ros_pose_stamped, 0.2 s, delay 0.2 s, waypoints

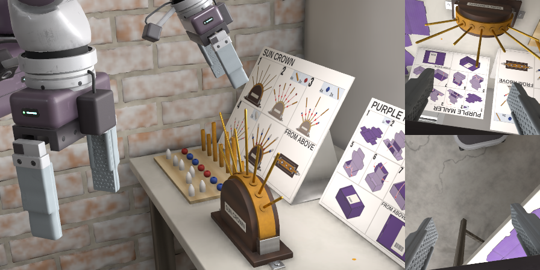R 334 -105 1074, 0 0 -100, 0 100 0, 94. L 325 369 1091, 35 22 -91, -61 79 -5, 94. Base. Camera 653 -516 1317, -37 86 -34, 92 38 -5
right_pose: {position: {x: 0.3340, y: -0.1047, z: 1.0738}, orientation: {x: 0.000, y: -1.000, z: 0.000, w: 0.001}}
right_gripper: {position: 0.0940}
left_pose: {position: {x: 0.3247, y: 0.3690, z: 1.0906}, orientation: {x: -0.322, y: 0.923, z: 0.047, w: 0.207}}
left_gripper: {position: 0.0940}
base: {forward: 0.0000, left: 0.0000, turn_left: 0.000}

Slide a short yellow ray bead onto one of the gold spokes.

right_pose: {position: {x: 0.3339, y: -0.1042, z: 1.0741}, orientation: {x: 0.000, y: -1.000, z: 0.000, w: 0.001}}
left_pose: {position: {x: 0.2669, y: 0.4176, z: 1.0904}, orientation: {x: -0.402, y: 0.874, z: 0.108, w: 0.250}}
base: {forward: 0.0000, left: 0.0002, turn_left: -0.001}
